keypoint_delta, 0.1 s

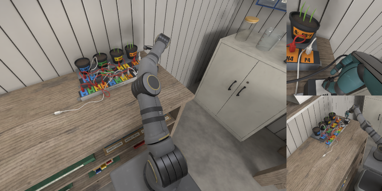R 57 482 744, -23 97 4, 15 -1 99, 11, tips 13 23 104, 13 56 105, 5 37 65. Base. Head -30 49. Camera 570, 0 75 66, 100 0 0

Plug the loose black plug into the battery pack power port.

R501500500499499504498499495t500502500i500498500m500500498 B500500500
